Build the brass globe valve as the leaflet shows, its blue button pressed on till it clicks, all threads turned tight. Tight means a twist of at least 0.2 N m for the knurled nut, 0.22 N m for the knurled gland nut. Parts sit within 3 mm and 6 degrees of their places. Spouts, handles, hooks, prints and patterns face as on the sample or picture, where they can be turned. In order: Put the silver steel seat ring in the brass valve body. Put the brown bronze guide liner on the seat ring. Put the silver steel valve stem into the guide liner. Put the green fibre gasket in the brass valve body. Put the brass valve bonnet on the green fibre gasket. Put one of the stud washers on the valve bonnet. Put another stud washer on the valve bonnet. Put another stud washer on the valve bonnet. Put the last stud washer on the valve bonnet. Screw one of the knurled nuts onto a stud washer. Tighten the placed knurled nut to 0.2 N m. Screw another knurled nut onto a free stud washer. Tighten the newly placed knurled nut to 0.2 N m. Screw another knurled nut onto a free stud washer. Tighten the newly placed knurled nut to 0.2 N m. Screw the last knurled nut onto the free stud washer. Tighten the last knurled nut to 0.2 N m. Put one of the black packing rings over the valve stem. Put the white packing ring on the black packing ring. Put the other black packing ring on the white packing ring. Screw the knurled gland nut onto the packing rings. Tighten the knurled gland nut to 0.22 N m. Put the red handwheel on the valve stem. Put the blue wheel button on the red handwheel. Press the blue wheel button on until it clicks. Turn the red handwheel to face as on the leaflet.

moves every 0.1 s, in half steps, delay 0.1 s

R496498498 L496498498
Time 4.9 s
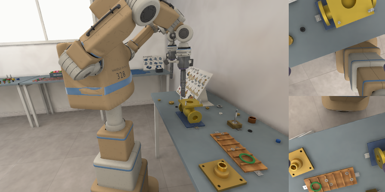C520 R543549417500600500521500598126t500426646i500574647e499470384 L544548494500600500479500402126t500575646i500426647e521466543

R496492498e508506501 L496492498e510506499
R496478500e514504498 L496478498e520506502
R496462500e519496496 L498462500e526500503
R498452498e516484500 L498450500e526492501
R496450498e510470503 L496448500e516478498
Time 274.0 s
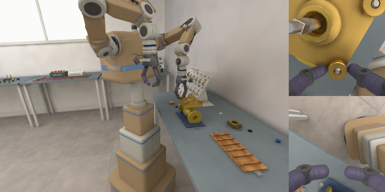C520 R507545419500600500439500580018t500482631i500517631e458459401 L559585489499600500418499442030t500524646i500477646e581475520

hold
hold
L500480504
L504458504
L513436506
L529426507500498500500t500503500i500497500
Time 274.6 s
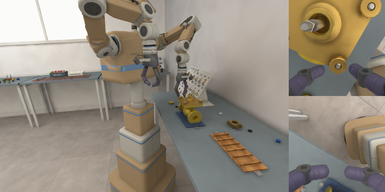C520 R507545419500600500439500580018t500482631i500517631e458459401 L560580489499600500418499442032t500525646i500476646e581472522

L557438512500492500500
L579464515500484500500e536496552
L597492517500478500500e549526550
L603514518500476500500e552548542
L605522518500474500500e544554535
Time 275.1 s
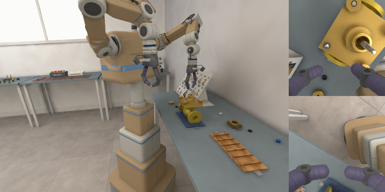C520 R507545419500600500439500580018t500482631i500517631e458459401 L579570492499600499426499433038t500528646i500473646e588467535

L602524520500474498500e535550528
L602524520500476498500e528548521
L602522520500476498500e522546517
L604524520500474498500e517550508
L602524522500474498500e512550499
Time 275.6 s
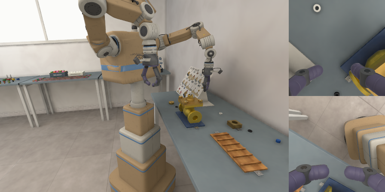C520 R507545419500600500439500580018t500482631i500517631e458459401 L607577496499600500444499417038t500528646i500473646e598480544

L599524529500474498500e509550495
L596526537500474498500e507548495
L591528550500476498500e505546494
L582528561500476496500e508546503
L570528574498474496500e510542519
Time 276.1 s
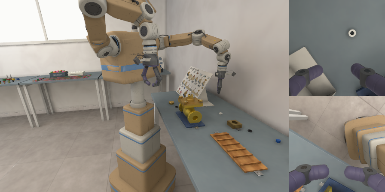C520 R507545419500600500439500580018t500482631i500517631e458459401 L633585506498600500464500407038t500528646i500473646e600492544

L557528587500474498500
L544526595500476498500
L529526602500476498500
L514524604500474498500
L505520603500474500500
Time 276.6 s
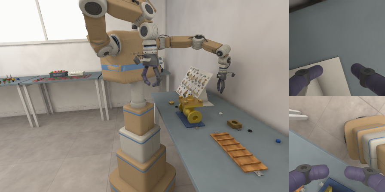C520 R507545419500600500439500580018t500482631i500517631e458459401 L646593530499600500487500401038t500528646i500473646e604499556

L500520607500474500500
L498520606500476500500
L496520606500476500500
L496518608500474500500
L494518604500474498500
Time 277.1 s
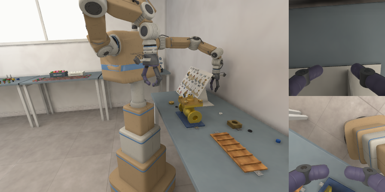C520 R507545419500600500439500580018t500482631i500517631e458459401 L647599558499600499510499401038t500528646i500473646e604502578

L496518606502476498500
L496518608502476500500
L496520606500474500500
L497518602500476500500
L496514592500478500500
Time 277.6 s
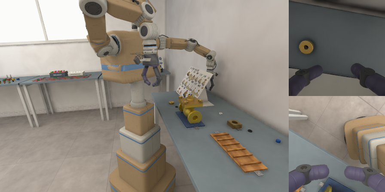C520 R507545419500600500439500580018t500482631i500517631e458459401 L647605587499600500533500406038t500528646i500473646e601505593

L496510570500484498500
L495506546502490498500
L496500522
L497496506500498500500
hold
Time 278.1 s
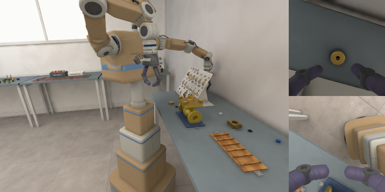C520 R507545419500600500439500580018t500482631i500517631e458459401 L647608600499600500543500410038t500528646i500473646e599508597

hold
hold
hold
L494496497
L492496497
L492494497
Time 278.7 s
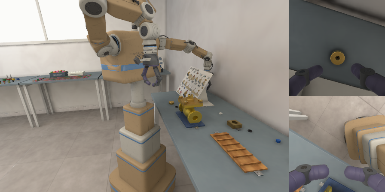C520 R507545419500600500439500579018t500482631i500517631e458459401 L647608600499600500543500410038t500528646i500473646e599508597

hold
hold
L496514498
L498532498
L498544498502500498500
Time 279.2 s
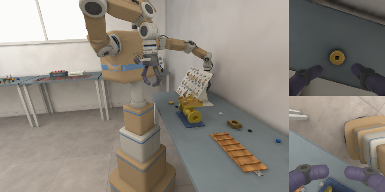C520 R507545419500600500439500580018t500482631i500517631e458459401 L646610600499600500543500410038t500528646i500473646e599509597

L498544498
L496534500
L496522500
L496508500
hold
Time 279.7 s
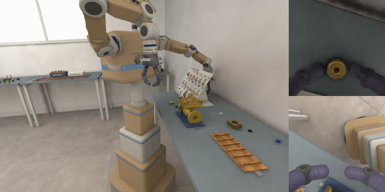C520 R507545419500600500439500580018t500482631i500517631e458459401 L646620599500600501543501410038t500528646i500473646e599518591

hold
Lt500495500i500505500
Lt500489500i500511500
Lt500489500i500511500
Lt500498500i500501500
Lt500494497i500511496
